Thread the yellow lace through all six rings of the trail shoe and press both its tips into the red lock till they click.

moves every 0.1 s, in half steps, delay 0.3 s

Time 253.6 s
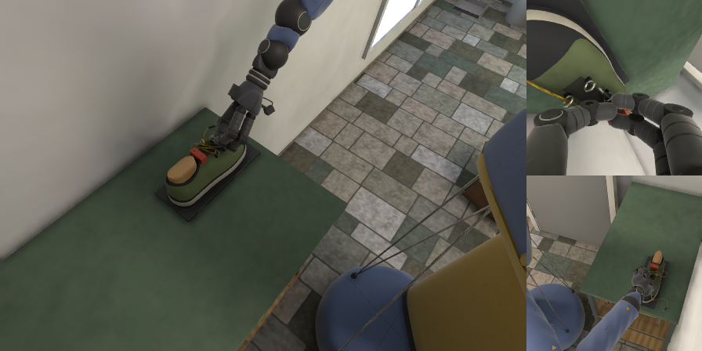C558 R482672381453564440536452420000t500492658i515506660m485504660e593557493

Rt500492500i500509500m500510500
Rt500491501i500510500m500511500
Rt500493501
hold
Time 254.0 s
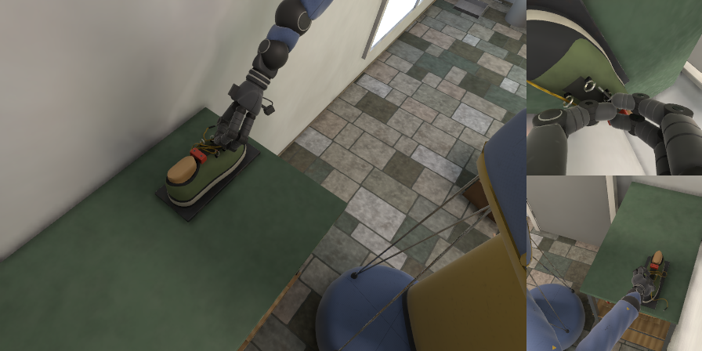C558 R482672381453564440536452420000t500491658i515507660m485506660e593557492

Rt500498500
hold
hold
Rt500498501
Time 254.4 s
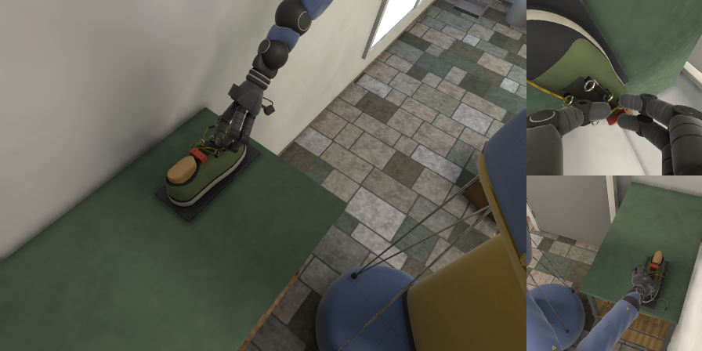C558 R482672381453564440536452420009t500483658i515516660m485515660e593557492

hold
hold
R502490498498502498500t500501500i500499500m500499500
R504482500496504496500t500504498i500497498m500497498
R504478500496506496500t500508496i500494497m500494497
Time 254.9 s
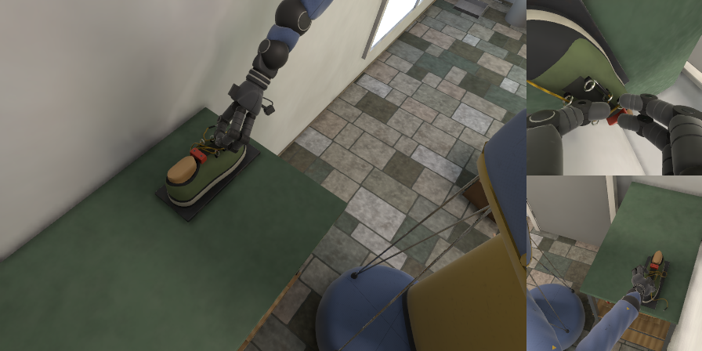C558 R482672381453564440536452420010t500483658i515516660m485516660e593556492

R504478500496510496500t500509496i500493497m500493497
R506480502492514492500t500499501i500500501m500500501
R508482504488518488500t500495503i500503502e516494505
R508490504481532481500e516496505
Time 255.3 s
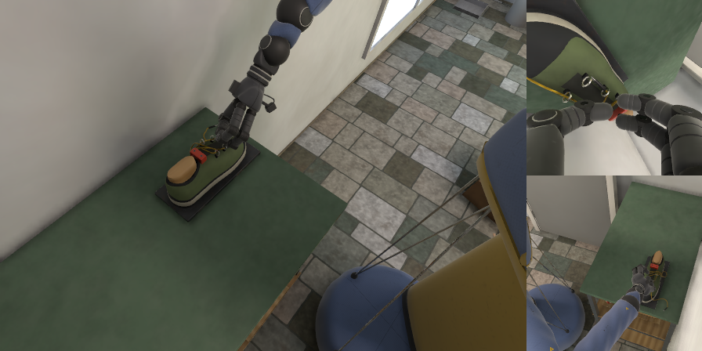C558 R483669382452564440532449420001t500488656i515512658m485512658e595556493

R508498504471546473500m500502501
R508504504465552469500
R508504504463552469500m500501501
R508506504463552471500
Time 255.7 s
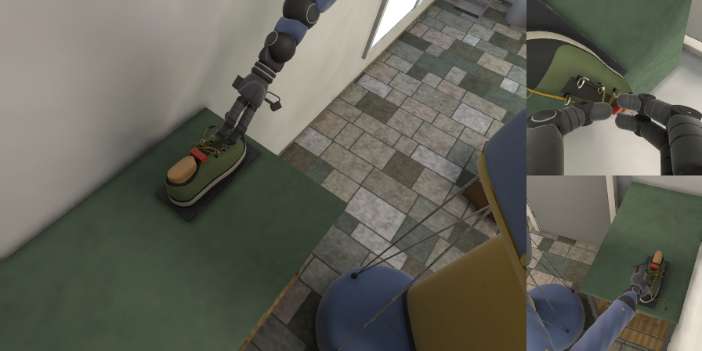C558 R484666383448563443509437423005t500485658i515513660m485513659e598555494

R508504506463552473500
R508508506461552473500
R510510504459552473500e506508500
R508510502459552475500e502508500
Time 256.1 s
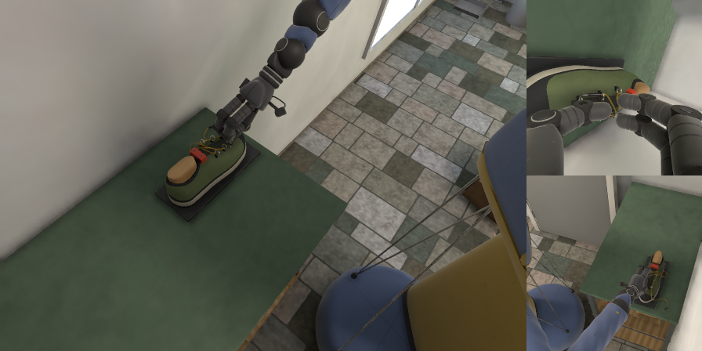C558 R485668385440561448465422449006t500485658i515514660m485514660e602557495

R506510502461548477500e502510500
R504512498469538483500e494510498
R502512494480526489500e490514496
R500514488488514494500e486512496
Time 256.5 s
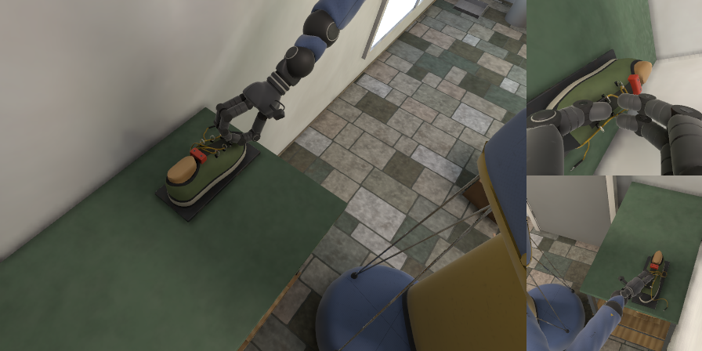C558 R486671386433559454437423494006t500485658i515514660m485514660e603559495

R500510486494506498500
R500504490
hold
R502498498500500500500
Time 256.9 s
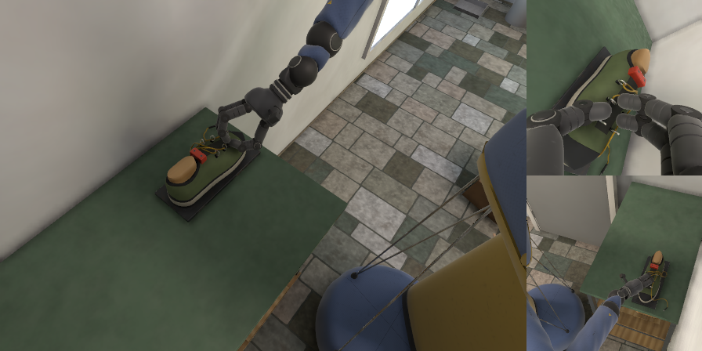C558 R486674385430558458432429516006t500485658i515514660m485514660e601562494

R502496498
hold
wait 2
R502502494500498502500
R502504490498496504500
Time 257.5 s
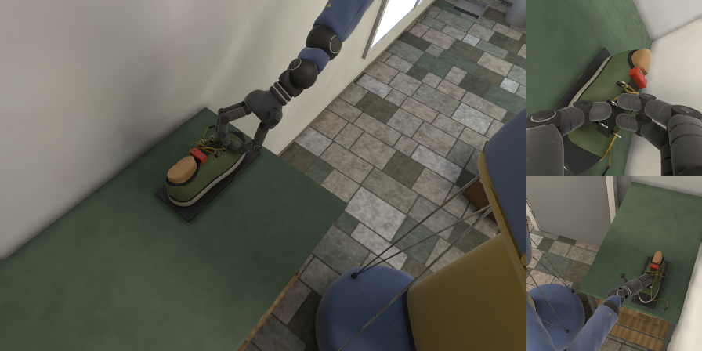C558 R486675384430558458432429516006t500485658i515514660m485514660e599562494

R502506490498496502500
R500504492498496502500
R500504492
R500504492
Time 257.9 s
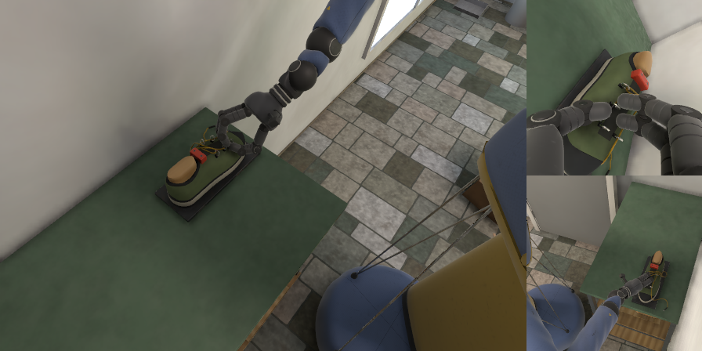C558 R486676383430556456432428516006t500485658i515514660m485514660e599563493

R500502494
hold
hold
Rt500505501i500496501m500495500
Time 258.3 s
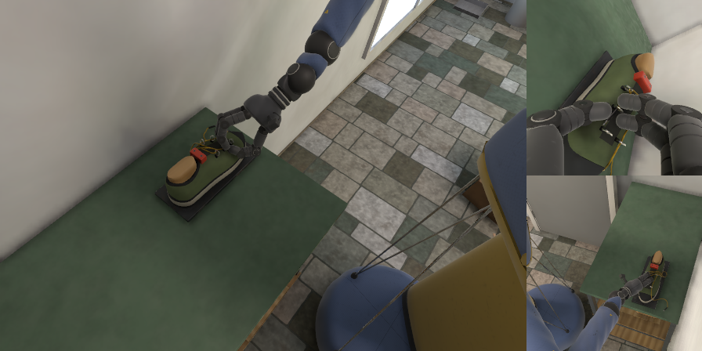C558 R485677382430555455433428515006t500485658i515514660m485514660e597564493

hold
Ri500495500m500495500
Rt500500499i500499500m500499500
Rt500503498i500497498m500497498
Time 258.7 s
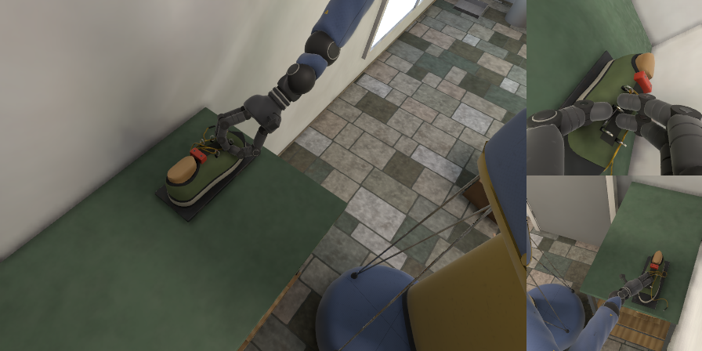C558 R485677382430555455433428515003t500487659i515512660m485512660e597564493

Rt500506496i500495497m500495497
Rt500508495i500493496m500493496
Rt500504498i500497499m500496499
Rm500496499
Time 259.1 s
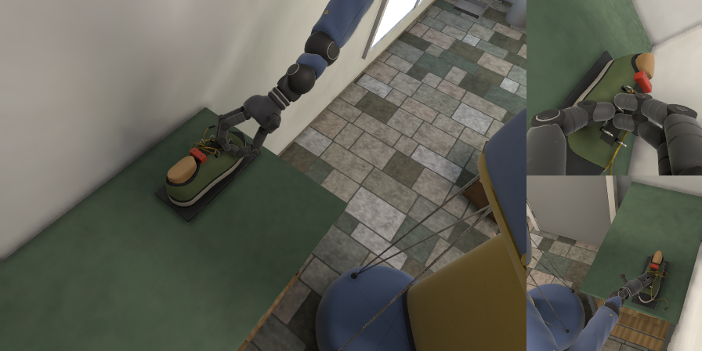C558 R485677382430555455433428515000t500490658i515509660m485508659e597564493

Rt500504498i500499500
Rt500505497i500498499
Rm500495498
hold
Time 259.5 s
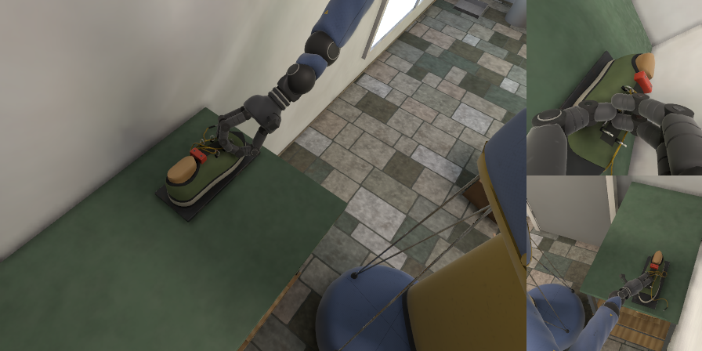C558 R485677382430555455433428515000t500491658i515505658m485507659e597564493

Rt500506497i500498499
hold
R502494496502508496500i500497499
R502492494506520488500t500506496m500494497
R504492492511526482500t500507495i500496498
R504490494513528480500t500508495m500493497
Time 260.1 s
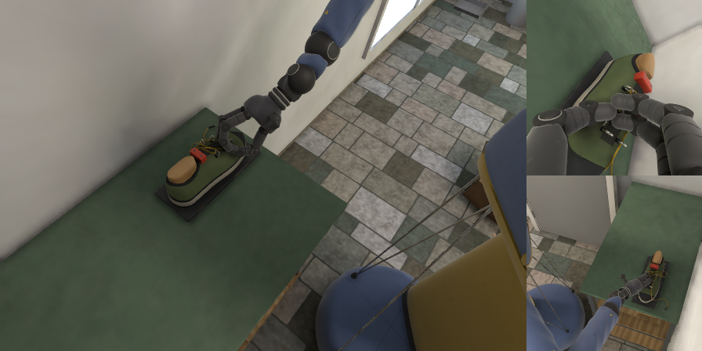C558 R486677382430556455432428516000t500492658i515505658m485507660e597564493

R504490494515522478500t500506496i500497498m500495497
R504494496519512477500t500504498i500499500m500496499
R504496498523506475500t500502499i500501500m500498499e433472480
R504494498523504473500
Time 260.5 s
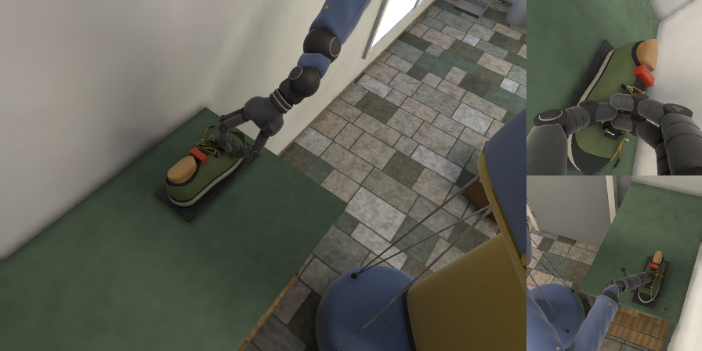C558 R486676382431567473427436524000t500492658i515504658m485506659e593564492

R504494500523506473500
R504494500523506473500
R502494500519504479500
hold
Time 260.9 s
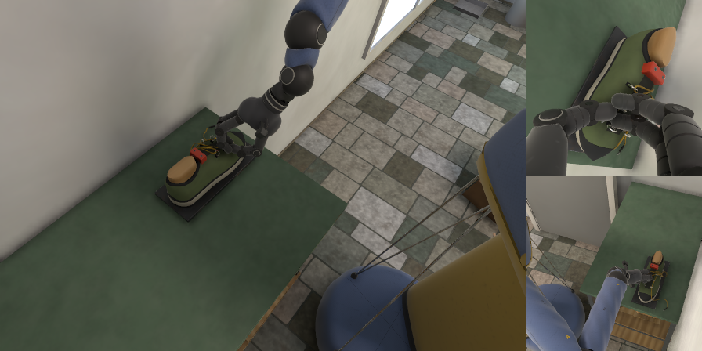C558 R487676382444581486418446519000t500492658i515506659m485506660e580559487

hold
Ri500499500
hold
R502498498
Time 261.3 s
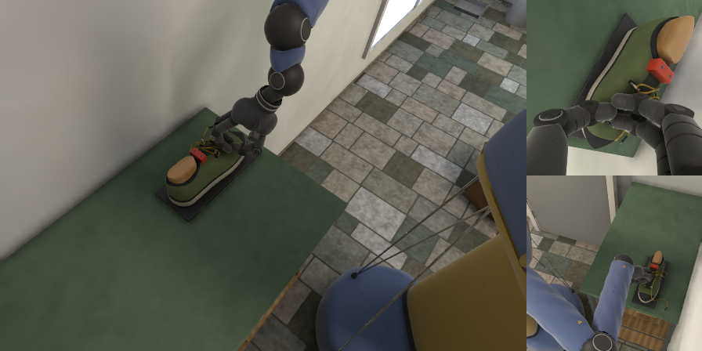C558 R488676383453588495413454516000t500492658i515506659m485507660e566555481

R502498498506500496500
R504498498516500491500
R506498498524500487500e418478449
R506498496526498487500
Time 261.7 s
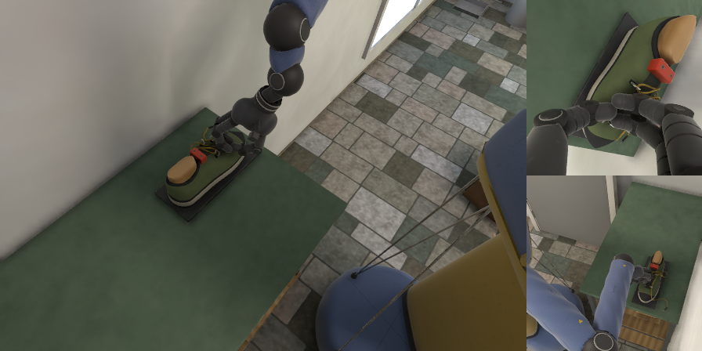C558 R488676383454588496412455516000t500492658i515506659m485507660e564554480

R506496498520498491500
R510496502514500498500
R514498504508498504500
R514498504506498508500m500498499
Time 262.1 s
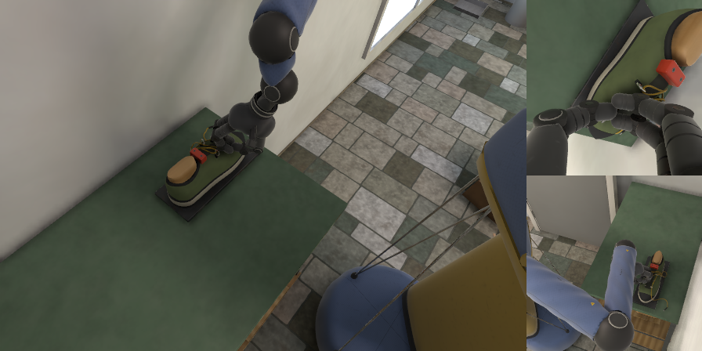C558 R489676383461592509409460508000t500492658i515506659m485507660e550551471

R514498506506496502500
R514496506504490492500
R514494506503488484500e516486513
R518492511503486480500e516482513
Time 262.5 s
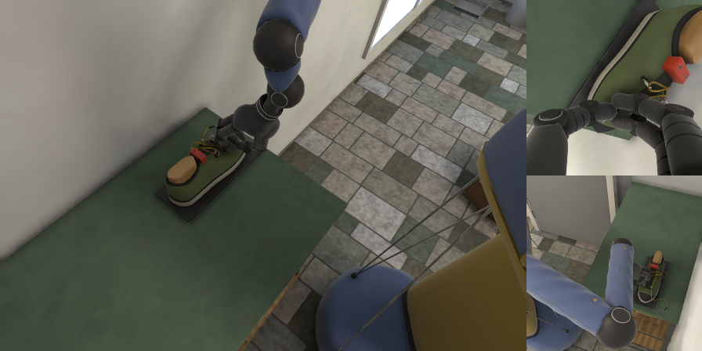C558 R491676385458590514410457504000t500492658i515506659m485507660e547551469

R520488513503484476500e516482513
R524486515501482472500e516482513
R521482517501484472500e512480510
R523482519501488476500e514484508
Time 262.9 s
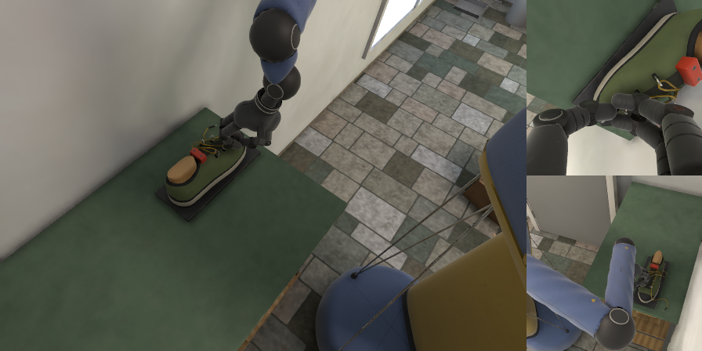C558 R494676387468594512405469494000t500492658i515506659m485507660e549548470

R523472519499494478500
R527472521499496476500
R525462523499498476500
R529464527499498474500
